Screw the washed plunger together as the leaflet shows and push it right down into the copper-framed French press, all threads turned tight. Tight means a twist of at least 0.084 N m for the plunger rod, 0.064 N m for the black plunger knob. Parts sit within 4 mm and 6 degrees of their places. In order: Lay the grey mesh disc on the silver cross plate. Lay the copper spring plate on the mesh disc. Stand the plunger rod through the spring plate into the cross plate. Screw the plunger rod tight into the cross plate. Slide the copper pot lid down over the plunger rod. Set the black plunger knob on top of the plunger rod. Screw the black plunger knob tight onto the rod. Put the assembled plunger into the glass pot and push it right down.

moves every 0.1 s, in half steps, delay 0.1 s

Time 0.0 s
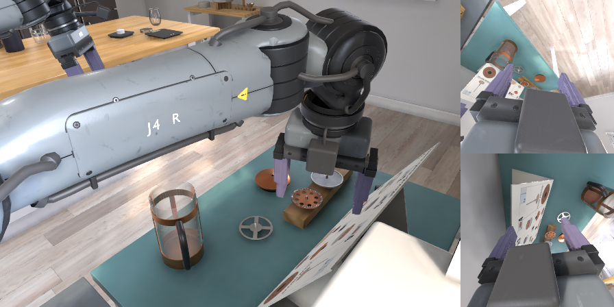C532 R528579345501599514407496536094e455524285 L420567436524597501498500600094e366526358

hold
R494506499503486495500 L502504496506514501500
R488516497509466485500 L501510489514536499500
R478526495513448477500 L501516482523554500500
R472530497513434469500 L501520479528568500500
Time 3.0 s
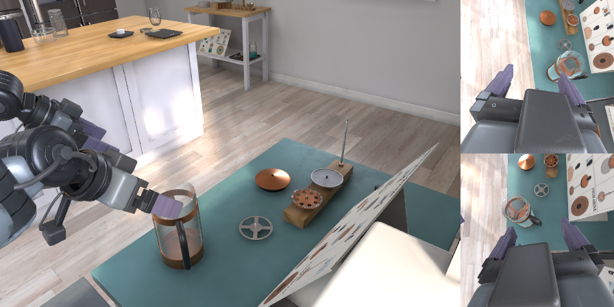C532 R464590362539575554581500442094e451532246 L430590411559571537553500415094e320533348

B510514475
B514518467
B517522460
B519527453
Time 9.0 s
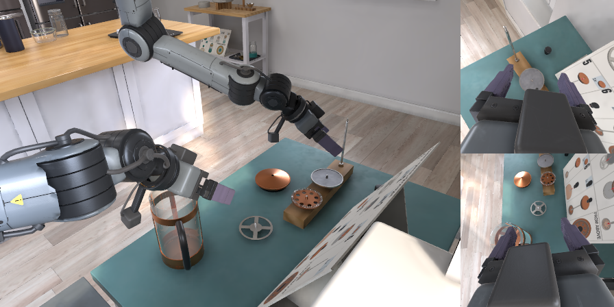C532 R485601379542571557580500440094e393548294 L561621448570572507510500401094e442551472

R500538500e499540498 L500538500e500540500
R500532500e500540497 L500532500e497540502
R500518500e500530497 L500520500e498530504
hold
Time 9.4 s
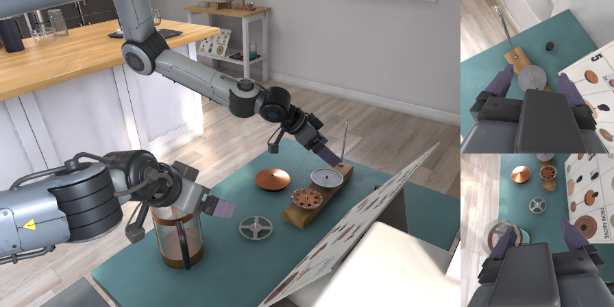C532 R485606379542571557580500440094e393556293 L561626448569572507510500401094e442559472

L500500500
hold
hold
hold
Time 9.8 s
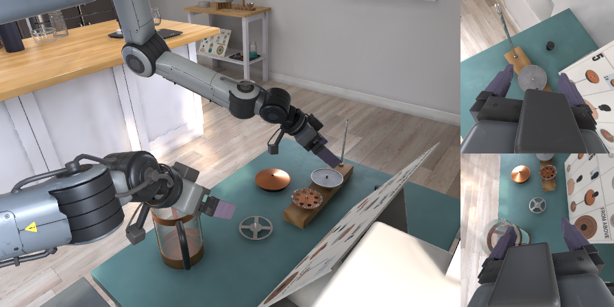C532 R485606379542571557580500440094e393556293 L561626448569572507510500401094e442559472

L504524502
L508550504
L511568504502500499500
L511572504
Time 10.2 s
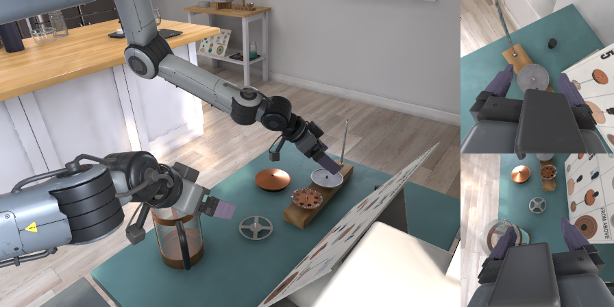C532 R485606379542571557580500440094e393556294 L563636448570571507510500401094e446560469

L505562503
L501546502
L500524500
L500506500
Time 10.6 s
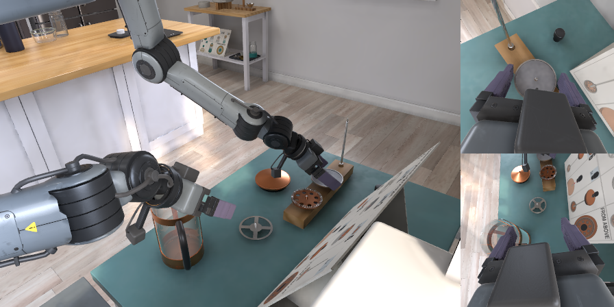C532 R485606379542571557580500440094e393556294 L564646449570571507510500401094e450561465

hold
L498500501500500500484
hold
hold
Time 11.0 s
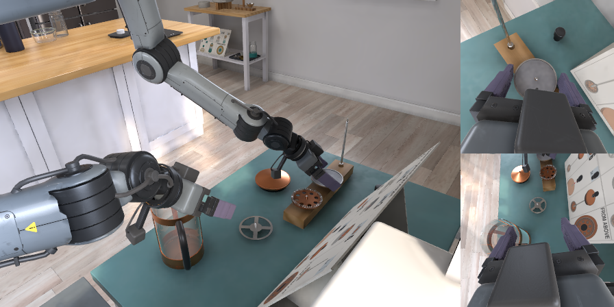C532 R485606379542571557580500440094e393556294 L563646449570571507510500401094e450561465

hold
hold
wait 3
L498474497501502502500
L487450490500506503500
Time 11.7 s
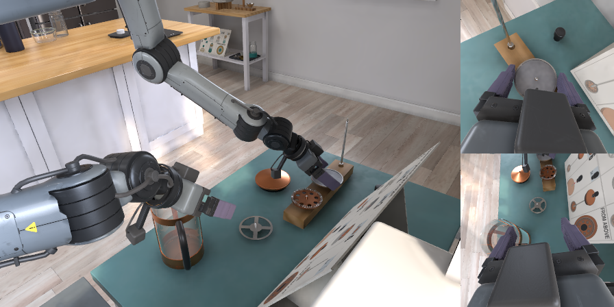C532 R485606379542571557580500440094e393556294 L563646449570571507510500400088e449561466

L457462468499520506500
L424484443501532507500
L407496431501538507500
L405500430499540506500
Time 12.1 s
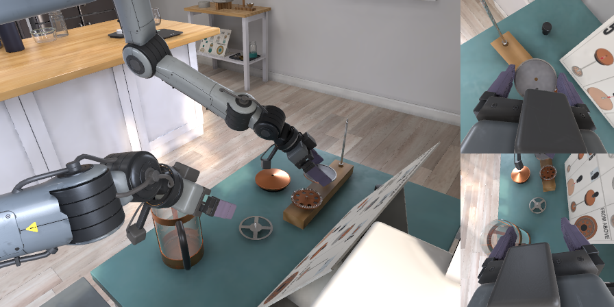C532 R485606379542571557580500440094e393556294 L551638440567574496492501400088e438558474

L407500431500542503500e461476541
L405502430498542501500e468476541
L407502431496540498500
L407500431495540497500
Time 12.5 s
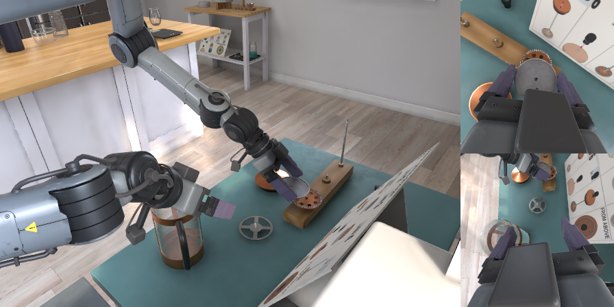C532 R485606379542571557580500440094e393556294 L530638424561575475462500408088e430553482

L408506433496540495500
L417514438498536494500
L445530460496524495500
L474540480498512497500
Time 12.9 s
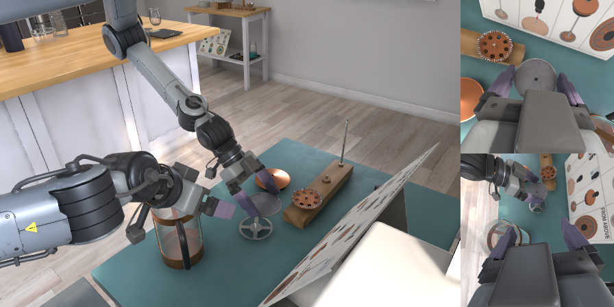C532 R485606379542571557580500440094e393556294 L511642410554572456437500422088e426551484

L494528492
L499514498
hold
hold
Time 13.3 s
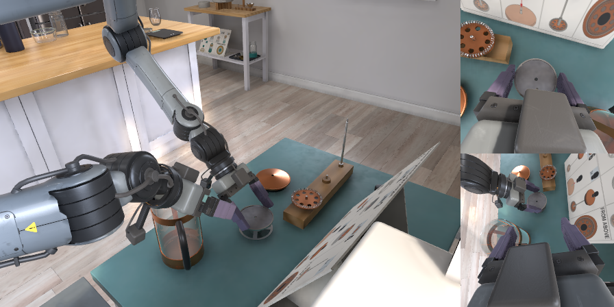C532 R485606379542571557580500440094e393556294 L510646408554571455435500424088e427552482

hold
L501510502
L501522502
L502526499
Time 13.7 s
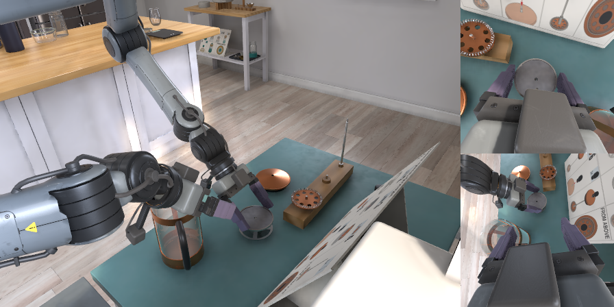C532 R485606379542571557580500440094e393556294 L510648409554571455435501424088e428553481

L500522500
L498520501
L498520501
L500512500
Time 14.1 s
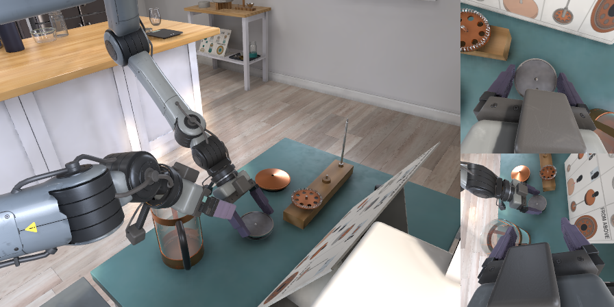C532 R485606379542571557580500440094e393556294 L510653409554571455436500424088e429554479

L500504500
hold
hold
L500500500500500500510
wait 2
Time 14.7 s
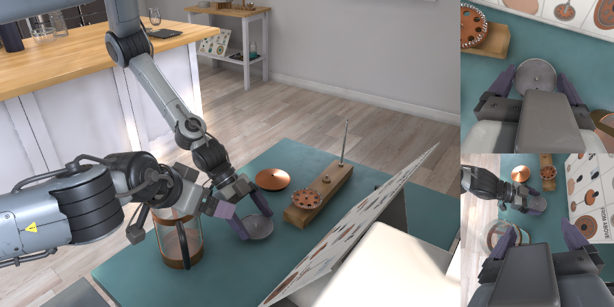C532 R485606379542571557580500440094e393556294 L510654409554571455436500424088e429555479

hold
hold
hold
L500486500
L502458499
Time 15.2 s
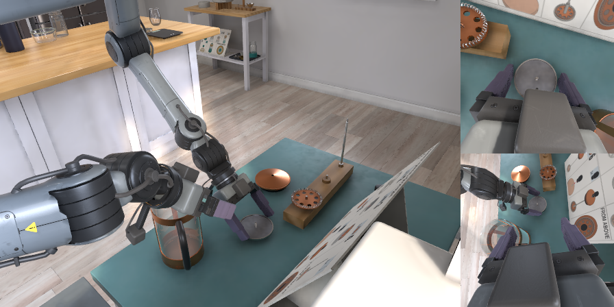C532 R485606379542571557580500440094e393556294 L510653409554571455436500424094e429554479

L512438506501494502500
L531430516502482503500
L555432528502468503500
L580444539502452503500
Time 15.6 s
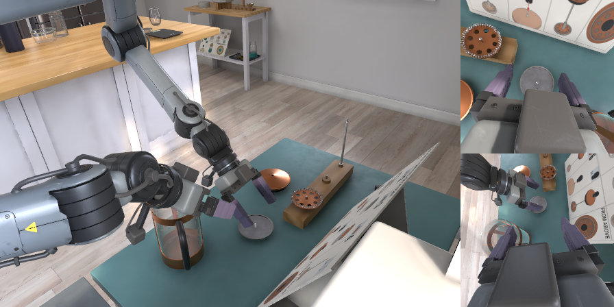C532 R485606379542571557580500440094e393556294 L515640411557573461443500418094e425552482

L593454546500444500500
L597456548499442496500
L586462544499448493500
L565470533499460493500
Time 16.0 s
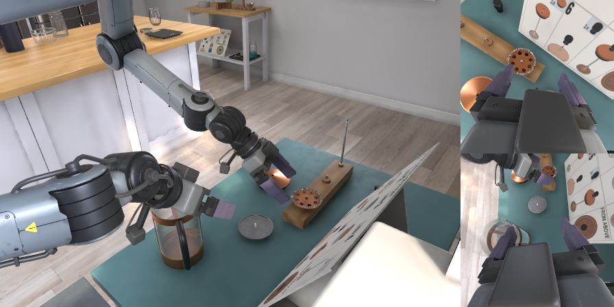C532 R485606379542571557580500440094e393556294 L535629422568572487481500402094e426557471

L540482522499474496500
L520492512500486497500
L508496504
hold
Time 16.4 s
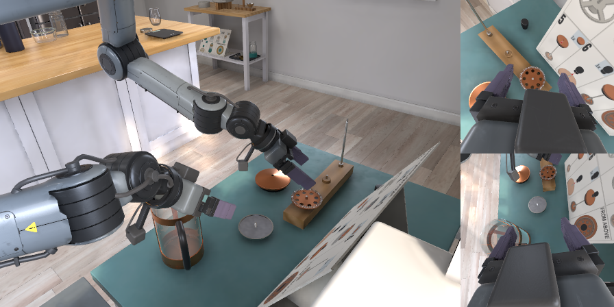C532 R485606379542571557580500440094e393556294 L542625426571570499498500400094e428559466

L500500500
hold
hold
L504524502
L510550503
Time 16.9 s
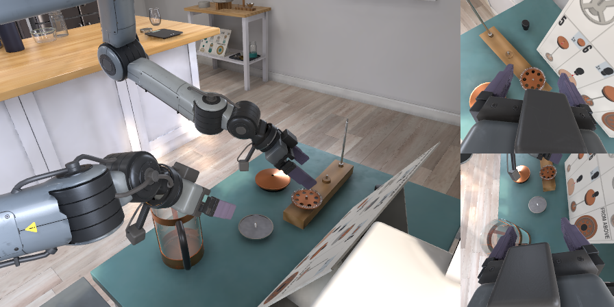C532 R485606379542571557580500440094e393556294 L543629426571570499498501400094e429559466

L512564503499500498500
L511570501
L507562502
L503544500
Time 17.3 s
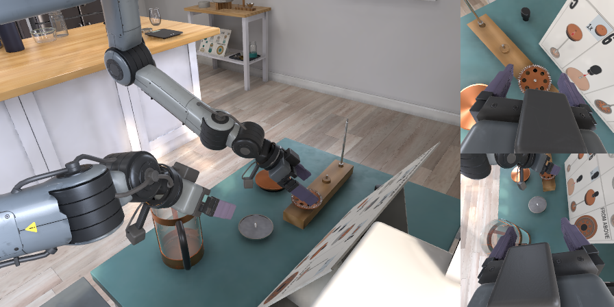C532 R485606379542571557580500440094e393556294 L545642426572570499498500400094e434561461

L500522500
hold
L500500500
L500500500500500500476
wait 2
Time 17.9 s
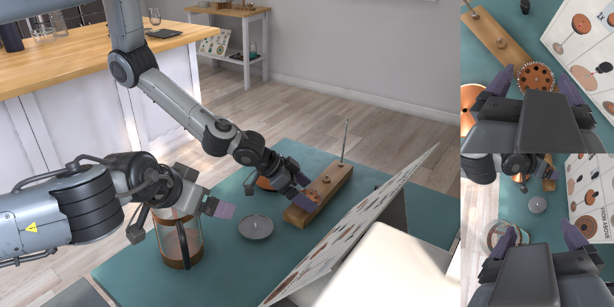C532 R485606379542571557580500440094e393556294 L545645426572570499498500400093e435562460

hold
hold
hold
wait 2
L496474498
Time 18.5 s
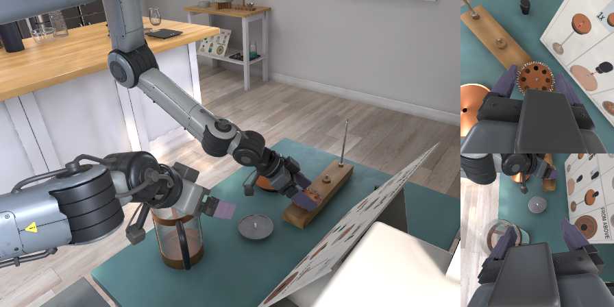C532 R485606379542571557580500440094e393556294 L545645426572570499498500400080e435562460

L487450493500506503500e479488532
L453460479501526507500
L419482462501546507500
L399496450501556504500
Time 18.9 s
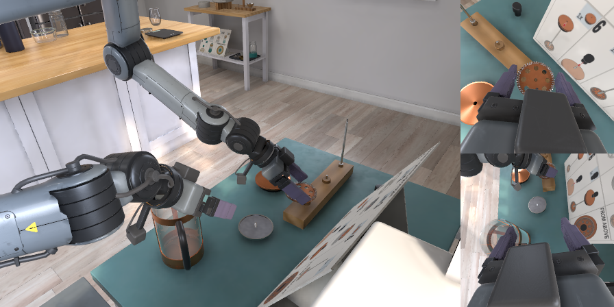C532 R485606379542571557580500440094e393556294 L535637421568572486479500402080e429557471

L398500449498558501500
L402506451498556497500
L408514456495552494500
L438530470496534495500
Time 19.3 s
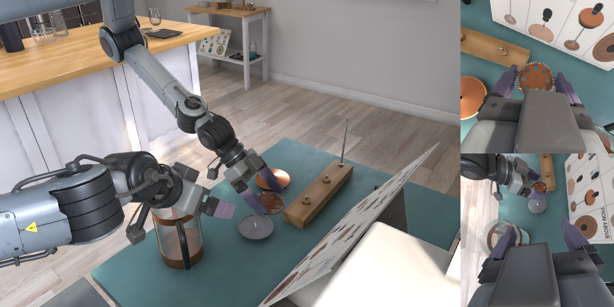C532 R485606379542571557580500440094e393556294 L514638411557571459441500419080e425550484

L473540486499516498500
L494528492
L499512498
L498504501500500500500
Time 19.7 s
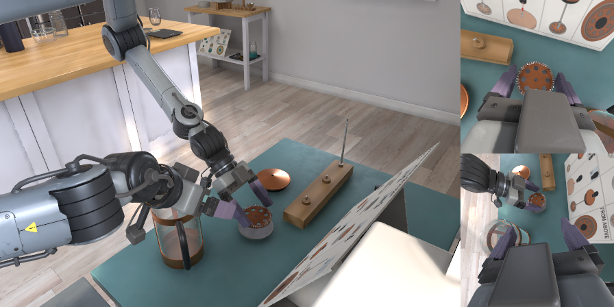C532 R485606379542571557580500440094e393556294 L510644409555570454436500423080e427551483

L498502501
hold
L500500500
L500502500
L502516499
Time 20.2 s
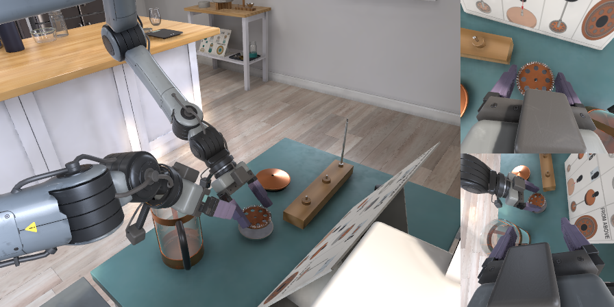C532 R485606379542571557580500440094e393556294 L510645409555570454436500423080e427552483

L502528499
L502532499
L500528500
L498516501
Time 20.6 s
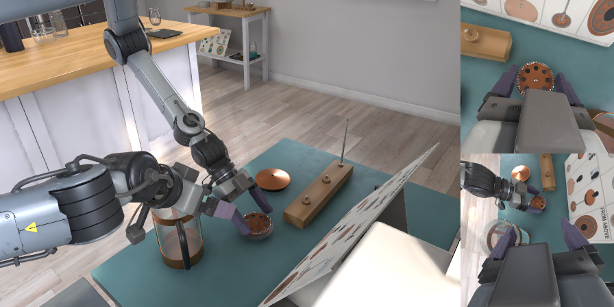C532 R485606379542571557580500440094e393556294 L510651409555570454436500423080e429554480

hold
hold
L500500500500500500514
hold
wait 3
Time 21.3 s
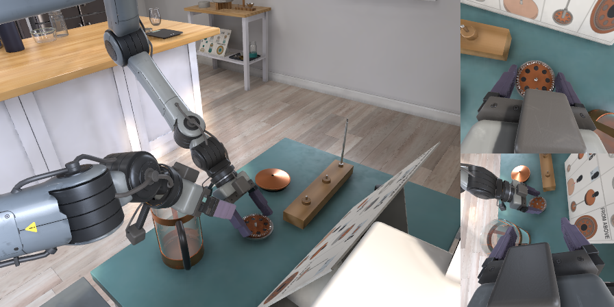C532 R485606379542571557580500440094e393556294 L510652409555570454436500423086e429554479

hold
L500496500
L500468500
L502436503498498504460
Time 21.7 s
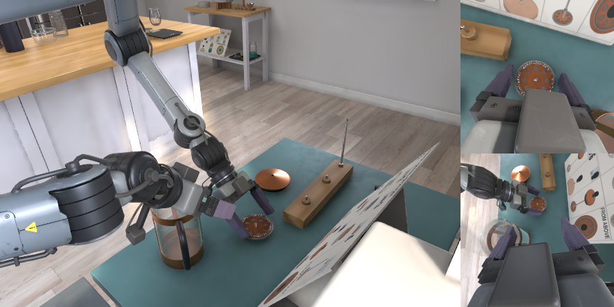C532 R485606379542571557580500440094e393556294 L510651408555570454436500423094e428553481

L515418516491484515460
L531416526483468527460
L543434535476454537500
L550458540474446544500
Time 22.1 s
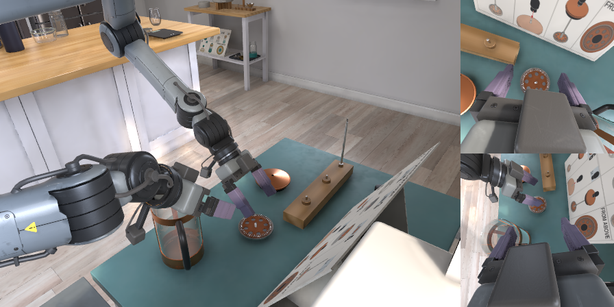C532 R485606379542571557580500440094e393556294 L514633413552574457451484414086e425549487

L554472542474440544460
L555476543475438543468
L553480544477436544500
L555480546478434543500
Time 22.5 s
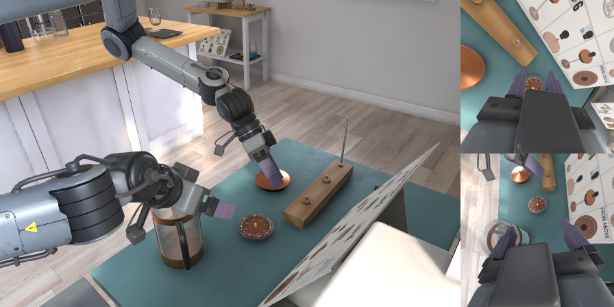C532 R485606379542571557580500440094e393556294 L526627423544582463504458409032e429553481

L555480546480432542500
L553480544483430539500
L553478544484430538500e565526450
L553478544486428537500
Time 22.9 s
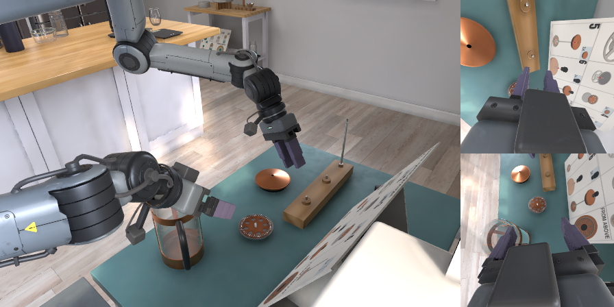C532 R485606379542571557580500440094e393556294 L538622433535589471560455434032e441559471

L555478546489426534500
L555478543489426532500
L553478544491424530500
L555478546495424529500e598498404
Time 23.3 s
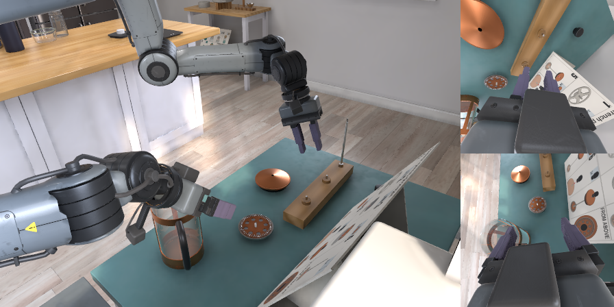C532 R485606379542571557580500440094e393556294 L549617443525595479594471483032e459562457

L556478545497424528500e589490390
L553480537498424527500e567484424
L551478544502422524500e544486475
L551476548503420523500e536486510
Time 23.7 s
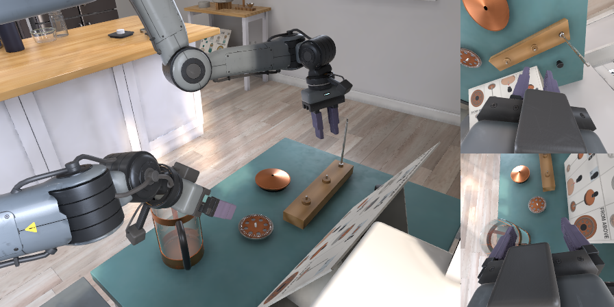C532 R485606378542571557580500440094e393556293 L561612453514598488591492540032e475559441

L553474547506420521500e537484530
L552476546508424517500e540482540
L541480539510436513500e537482537
L532484531509450508500e531482529
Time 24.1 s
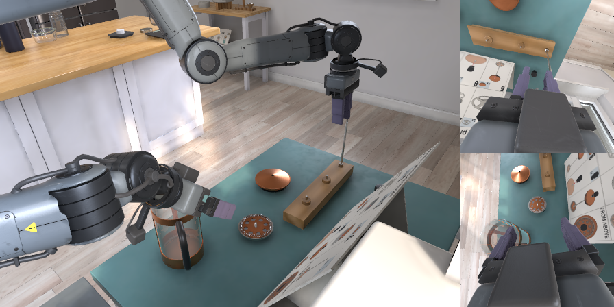C532 R485606379542571557580500440094e393556294 L572607463503600496554501584032e484555448

L521492517505470503500e519488518
L509498508501488502500e508494507
L501500502501496502500
hold
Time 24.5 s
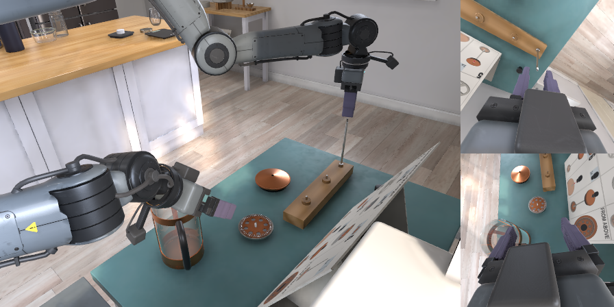C532 R485606379542571557580500440094e393556294 L576606467500600499537501593032e487553451

hold
hold
L500522500500500500488
L501548502
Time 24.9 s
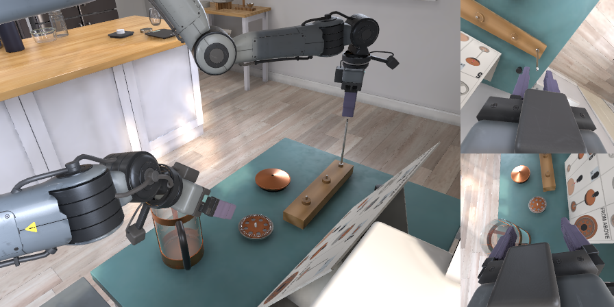C532 R485606379542571557580500440094e393556294 L576606467500600500537500593032e487553451

L500564500
L500568500
L500560500500500497500
L500546500e503500495
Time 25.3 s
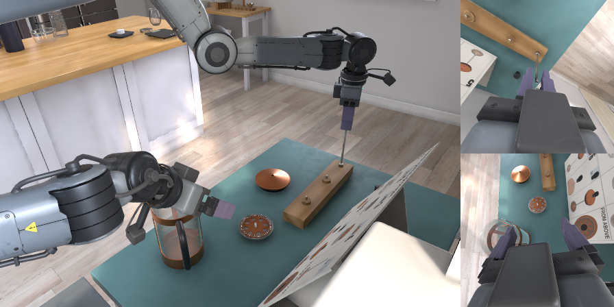C532 R485606379542571557580500440094e393556294 L576620467499600500536500593020e488553452

L500526500
hold
hold
L498500501500500500480
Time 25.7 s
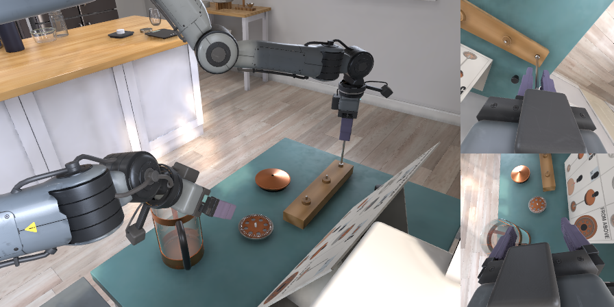C532 R485606379542571557580500440094e393556294 L576625467500600500536500593020e488553451

hold
hold
hold
hold
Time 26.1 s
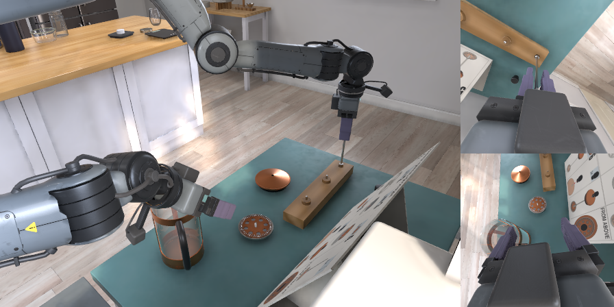C532 R485606379542571557580500440094e393556294 L576625467500600500537500593006e488553451

hold
hold
hold
L500470500
L499440498
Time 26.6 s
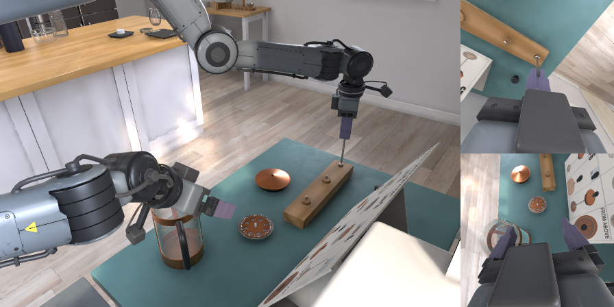C532 R485606379542571557580500440094e393556294 L576622467500600500537500593005e488553451

L490428490
L473430476
L441456452501498502500
L415486432500494503500
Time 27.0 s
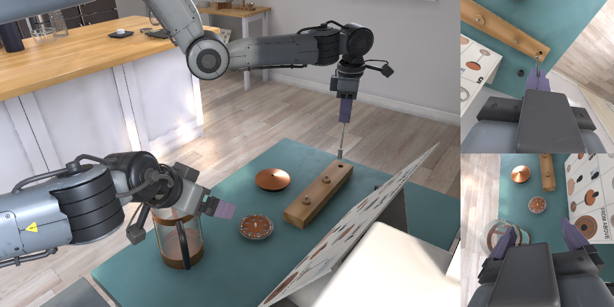C532 R485606379542571557580500440094e393556294 L570608461501600501536499593005e479557448

L401502421500494503500
L401504418500494500500
L402502419500494500500
L402502419498494501500e413512510
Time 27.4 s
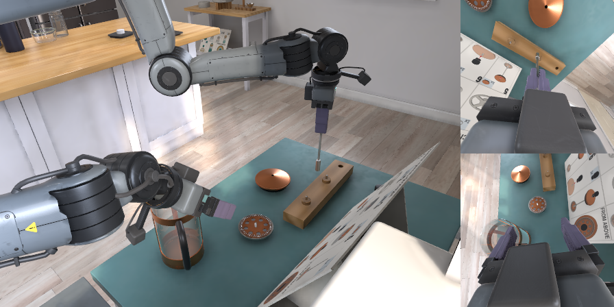C532 R485606379542571557580500440094e393556294 L548608443501600501531499595005e458563446

L404502421498494501500e422506524
L402502419500494503500e432500536
L401502421500494503500e446494548
L404504421500494500500e463490560
